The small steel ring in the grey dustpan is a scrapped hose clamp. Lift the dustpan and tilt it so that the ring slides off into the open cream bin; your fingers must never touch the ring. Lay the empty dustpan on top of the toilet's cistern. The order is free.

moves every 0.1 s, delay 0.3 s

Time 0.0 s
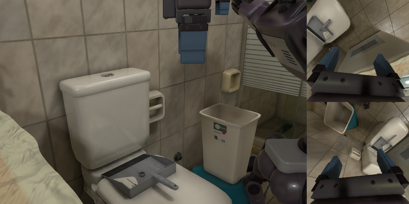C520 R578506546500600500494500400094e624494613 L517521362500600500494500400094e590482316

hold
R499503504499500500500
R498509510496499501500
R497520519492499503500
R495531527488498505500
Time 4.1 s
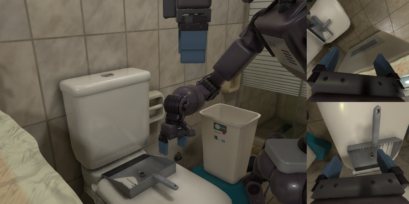C520 R514632462497600495426494434094e563590536 L517521362500600500494500400094e590482316

R484513480
R491507489
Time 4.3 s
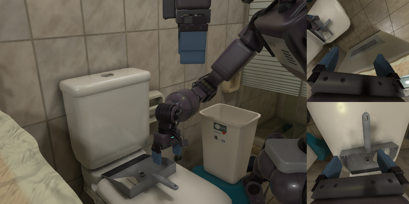C520 R508636454500600498425499434094e558588525 L517521362500600500494500400094e590482316

hold
hold
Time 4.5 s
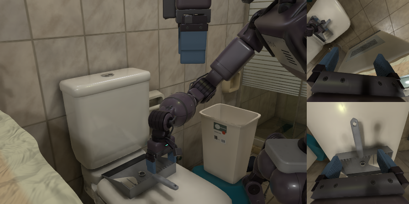C520 R504639450502600499424501435094e555586519 L517521361500600500494500400094e590482316

hold
hold
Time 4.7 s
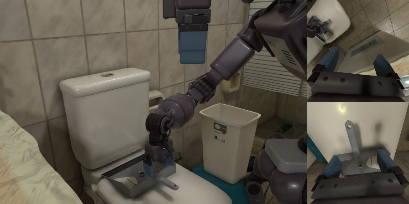C520 R503640449502600499424501435094e555585517 L517521362500600500494500400094e590482316

R499509503500500500460
R499519506500500500460
R500532509500500500460e509508499
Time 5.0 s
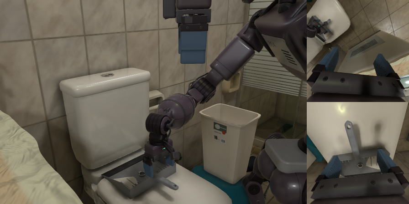C520 R503640449502600498424500435094e555586517 L517521361500600500494500400094e590482316

R500540509500500501460
R498541509
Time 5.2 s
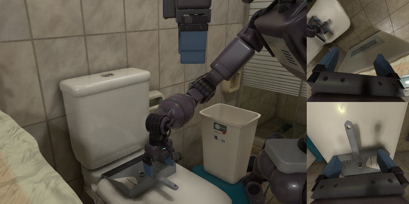C520 R503642450502600498424500435092e556586517 L517521362500600500494500400094e590482316

R494533509
R493521509
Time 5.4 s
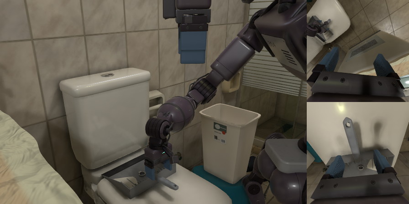C520 R503652452502600499424500435056e558588516 L517521362500600500494500400094e590482316

R493510508
R495502505
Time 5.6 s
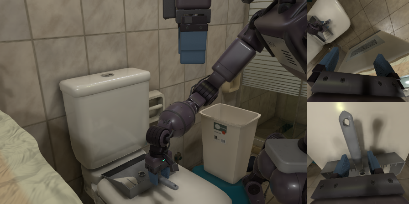C520 R502658453501600499424500435045e558588515 L517521362500600500494500400094e590482316

hold
hold
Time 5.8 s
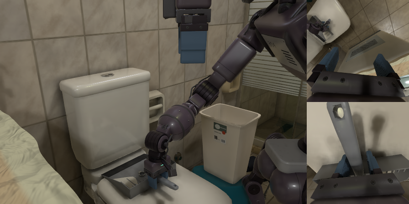C520 R501661455501600499424500435045e558588514 L517521362500600500494500400094e590482316

R500500500500500500460
R500500500500500500460
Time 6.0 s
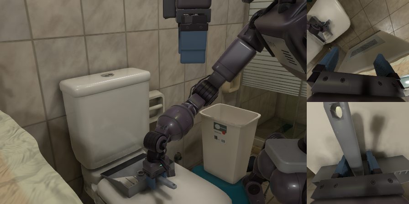C520 R500661456501600499424500435045e558588515 L517521362500600500494500400094e590482316

R500500500500500500460
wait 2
R500500500500500500468
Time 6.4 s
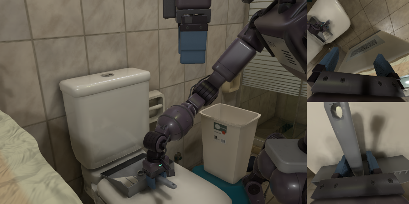C520 R500661456501600499424500435045e558588515 L517521362500600500494500400094e590482316

hold
hold
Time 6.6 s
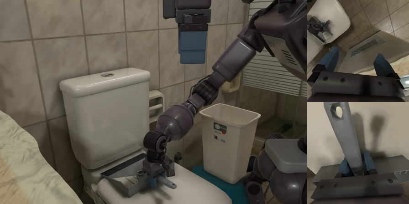C520 R500661456501600499424500435022e558588515 L517521362500600500494500400094e590482316

hold
hold
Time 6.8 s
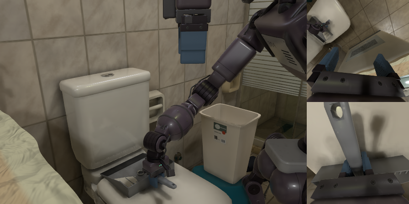C520 R500661456501600499424500435022e558588514 L517521362500600500494500400094e590482316

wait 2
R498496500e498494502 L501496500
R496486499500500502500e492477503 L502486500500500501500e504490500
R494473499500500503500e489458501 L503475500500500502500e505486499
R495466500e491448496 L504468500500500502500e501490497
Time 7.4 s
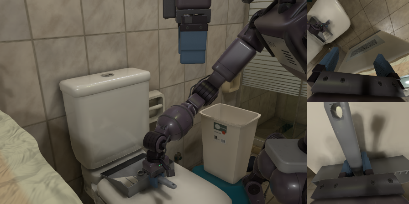C520 R500661456501600499424500435022e557587515 L517521362500600500494500400094e590482316

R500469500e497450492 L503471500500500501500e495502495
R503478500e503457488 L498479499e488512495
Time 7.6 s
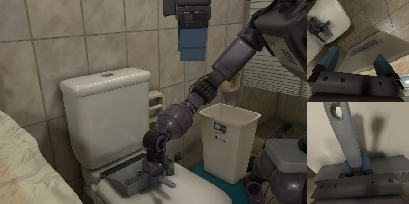C520 R499658456500600498424499435022e555579515 L517517362499600500494500400094e592478316

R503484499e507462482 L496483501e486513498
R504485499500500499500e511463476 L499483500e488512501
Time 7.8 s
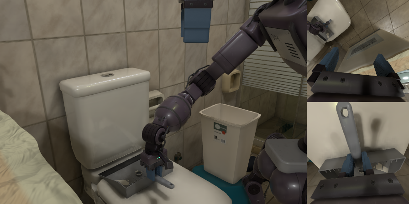C520 R497649456498600499424497435023e554568514 L519509362497600500494500400094e592478315

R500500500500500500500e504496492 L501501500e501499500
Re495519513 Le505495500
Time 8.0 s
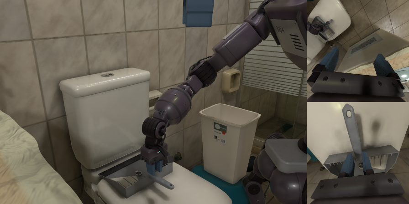C520 R498645456498600499424498435014e555560510 L518505361498600500494500400094e589480314

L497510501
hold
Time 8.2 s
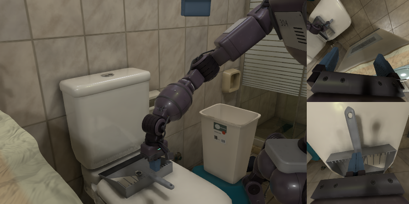C520 R498641456498600499424498435000e557555506 L519501362497600500494500400094e588481314

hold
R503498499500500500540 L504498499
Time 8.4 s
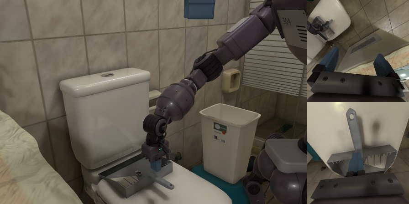C520 R500648456500600499424499435000e555563511 L518507362499600500494500400094e588481314

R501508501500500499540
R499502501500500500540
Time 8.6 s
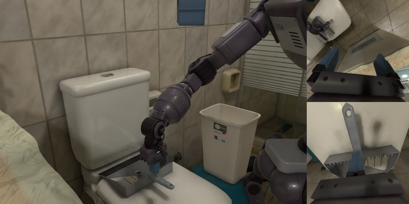C520 R497644456498600499424498435000e554560511 L519504361497600500494500400094e589480314

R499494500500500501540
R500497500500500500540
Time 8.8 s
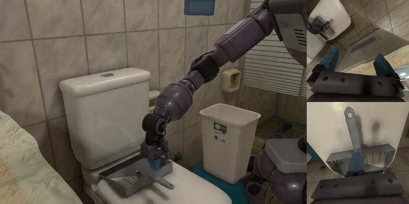C520 R498645456499600499424498435000e555562511 L518505361498600500494500400094e588481314

R501503500500500500540
R500502500500500500530
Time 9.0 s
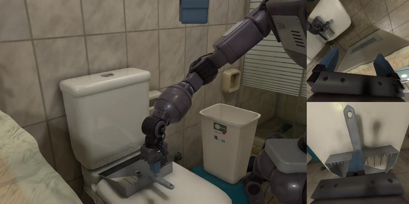C520 R498644456498600499424498435007e554561511 L518504361498600500494500400094e589480314

hold
R499498500
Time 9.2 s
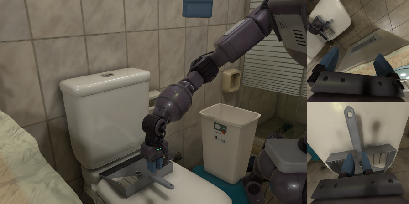C520 R498645456499600499424498435036e555561511 L518505361498600500494500400094e589480314

hold
hold
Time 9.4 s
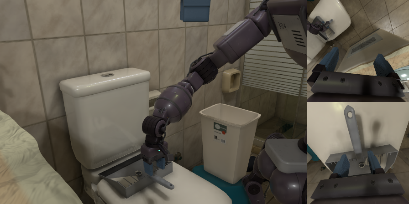C520 R498645456498600499424498435059e555561511 L518505362498600500494500400094e589480314

hold
R500499500
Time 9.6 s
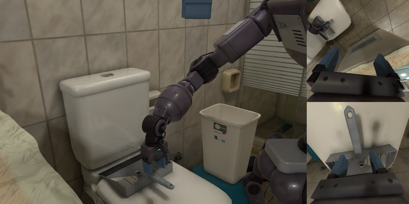C520 R498645456498600499424498435059e555561511 L518505361498600500494500400094e589480314

hold
R500499500 L499502500
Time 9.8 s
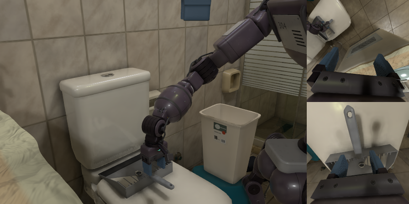C520 R498645457498600499424498435059e555561511 L518505361498600500494500400094e589480314

R499497500e496503507 L499506500e498505500
Re491508514 L499511500500500499500e498508499
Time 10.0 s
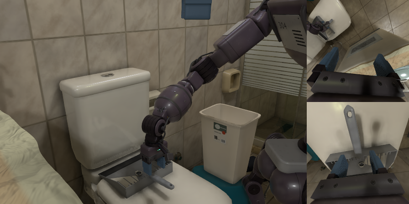C520 R498645457498600499424498435059e555561511 L518505361498600500494500400094e589480314

R499500500e487514520 L498517500e500505500
R497499500500500501500e485518523 L498518500500500499500e506492503
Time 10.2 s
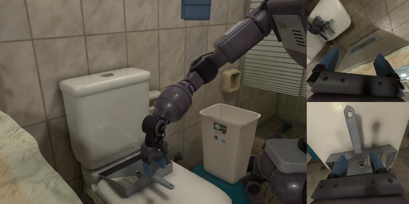C520 R498644457498600499424498435059e554561512 L518505361498600500494500400094e589481314

R498496501e484520523 L500517500e513474509
Re484520522 L501516501e516466515
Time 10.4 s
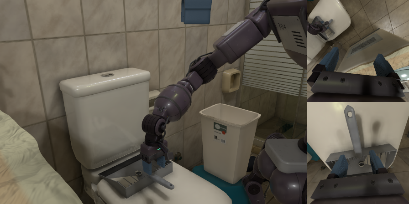C520 R498645456499600499424498435059e552564516 L518508361499600500494500400094e588483314

R499499501e485520518 L501516501e513474516
R499501500e487520514 L501515500e510488512
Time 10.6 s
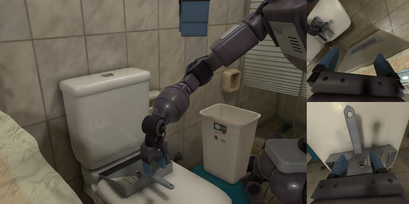C520 R498645456498600499424498435059e549569521 L518513361500600500494500400094e590479315

Re490516511 L501510499e507497508
R500500500e493511507 L502505499500500501500e506501504
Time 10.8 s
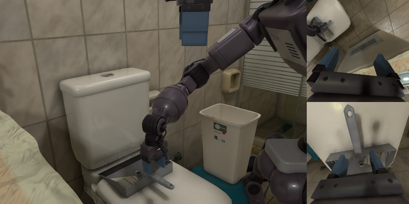C520 R498644457498600499424497435059e546573525 L518516362499600500494500400094e593473319

Re496506503 L502501500e505503501
L502500500e503503499
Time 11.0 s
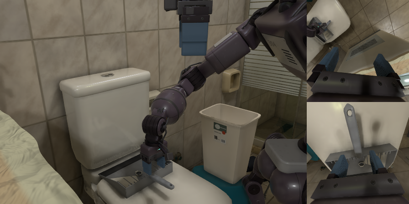C520 R498645457498600499424498435059e543577527 L518519362499600500494500400094e595472321

L501500500500500500500
hold
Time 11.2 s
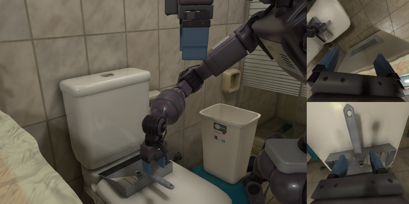C520 R498644457498600499424497435059e542578528 L518520361498600500494500400094e596472321

hold
R501502499500500499486
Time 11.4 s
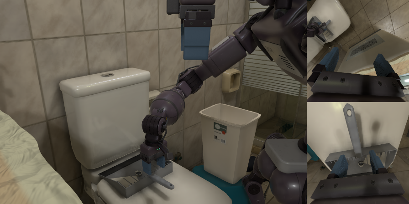C520 R498644456498600499424497435059e542578528 L519519361498600500494500400094e596473321

R502507498
R503514496500500499500
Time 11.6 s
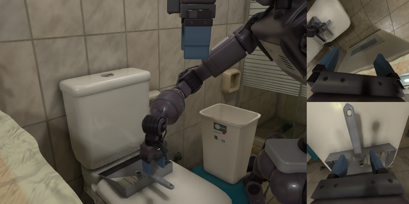C520 R498644457498600499424497435059e542578528 L519519362498600500494500400094e596473321

R504526495500501498500
R503535496500501497500
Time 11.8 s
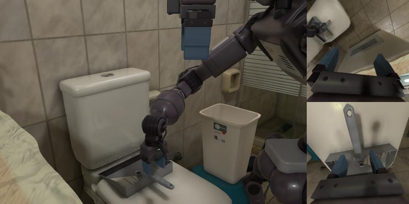C520 R498645456498600499424498435059e542578528 L518520362498600500494500400094e596473321

R500535501
R495527505
